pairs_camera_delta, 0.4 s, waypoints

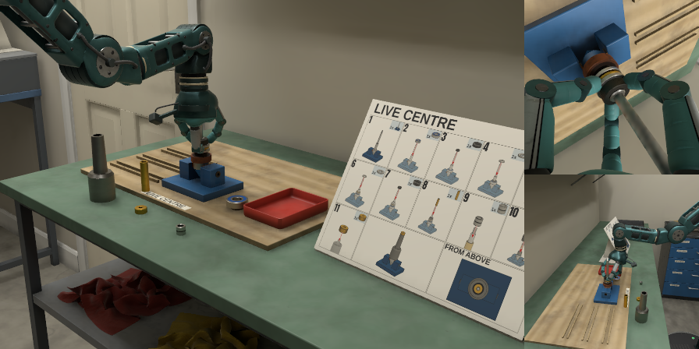R -136 -74 1548, 4 63 78, 5 -78 63, 27, tips 0 -21 148, 21 12 152, -18 10 151. Camera 552, -1 -95 -32

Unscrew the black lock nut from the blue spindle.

position x=+0 y=-3 z=+1 rotation rx=+0.5 ry=-34.4 rz=-12.2 grip=+8 thumb thumb_x=+0 thumb_y=+33 thumb_z=-21 index index_x=-52 index_y=-28 index_z=-58 middle middle_x=+48 middle_y=-24 middle_z=-52
